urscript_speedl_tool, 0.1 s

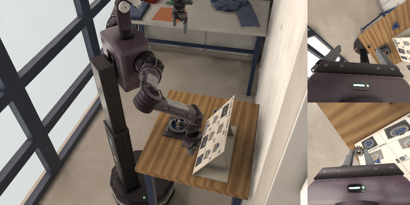R 109 1260 960, 0 100 0, 69 1 73, 32. L 96 947 1702, 0 100 0, 49 0 -87, 110. Base. Camera 1428, -5 68 73, 100 7 0

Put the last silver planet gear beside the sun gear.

speedl(in_tool([0.157, 0.172, 0.009, -0.03, -0.04, -0.54]), a=5) # right
rq_move(205) # right
speedl(in_tool([0.000, 0.000, 0.000, 0.00, 0.00, 0.00]), a=5) # left
rq_move(0) # left
set_base([0.000, 0.000, 0.00])
